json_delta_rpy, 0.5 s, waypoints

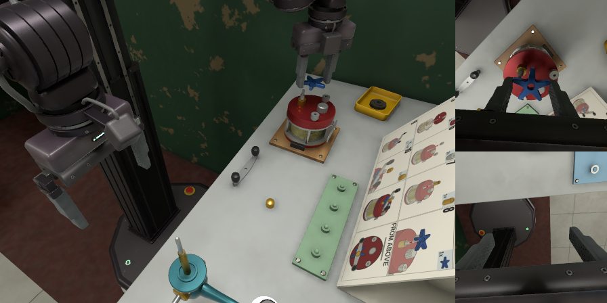R 209 -243 177, 0 0 -100, 0 -100 0, 110. L 353 204 161, 1 0 -100, 72 69 1, 53. Base. Camera 485 -369 489, -39 60 -70, 86 51 -3

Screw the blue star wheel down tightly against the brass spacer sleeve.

{"right": {"position": {"x": 0.0, "y": -0.2, "z": 0.0}}, "left": {"position": {"x": -15.1, "y": -9.2, "z": -1.9}, "rotation": {"roll": 0.0, "pitch": 0.6, "yaw": 14.1}, "grip": 0.39}}
